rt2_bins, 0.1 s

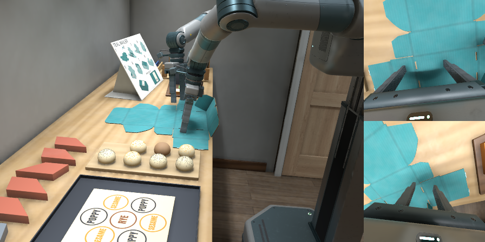R 657 -124 49, -9 13 -99, -52 -85 -7, 59. L 617 76 16, 14 0 -99, 1 -100 0, 128. Base. Camera 582 1232 489, 4 -93 -37, -100 -6 5

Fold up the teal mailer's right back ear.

0 134 126 127 126 122 153 119 128 128 128 128 128 128 0 128 128 128
